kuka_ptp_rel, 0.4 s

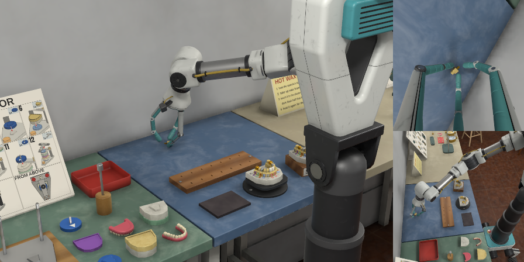R joints 55 9 -70 51 45 -61 48, 767 -70 18, 33 6 -94, 94 -10 32, 27, tips 0 -20 200, 17 10 200, -17 10 200. Torso joints 513. Base. Camera -753 878 869, 74 -52 -42, -58 -82 -1

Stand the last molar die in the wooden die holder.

PTP_REL {A1 -5.05, A2 3.06, A3 11.63, A4 4.98, A5 1.68, A6 2.11, A7 23.01}
GRIP(30.8)
SET_thumb({thumb_x 0.0, thumb_y 2.0, thumb_z -0.8})
